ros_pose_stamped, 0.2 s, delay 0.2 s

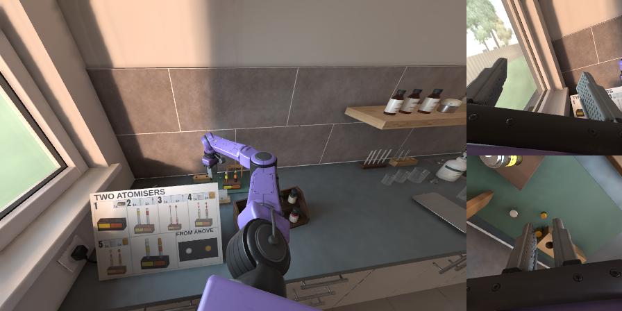R 367 -720 80, 0 0 -100, 31 95 0, 24. L 344 144 593, 53 -82 23, -66 -56 -50, 94. Base. Head -75 33. Camera 74 -86 647, 22 -81 -54, -96 -26 0
right_pose: {position: {x: 0.3666, y: -0.7195, z: 0.0799}, orientation: {x: -0.157, y: -0.988, z: -0.002, w: 0.002}}
right_gripper: {position: 0.0242}
left_pose: {position: {x: 0.3444, y: 0.1437, z: 0.5929}, orientation: {x: 0.446, y: -0.434, z: 0.762, w: 0.178}}
left_gripper: {position: 0.0940}
base: {forward: 0.0000, left: 0.0000, turn_left: 0.000}
head: {pan: -1.304, tilt: 0.572}

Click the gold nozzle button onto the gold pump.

right_pose: {position: {x: 0.3677, y: -0.7203, z: 0.0428}, orientation: {x: -0.156, y: -0.988, z: 0.000, w: -0.003}}
left_pose: {position: {x: 0.3440, y: 0.1433, z: 0.5928}, orientation: {x: 0.447, y: -0.434, z: 0.762, w: 0.178}}
base: {forward: 0.0000, left: 0.0000, turn_left: 0.001}
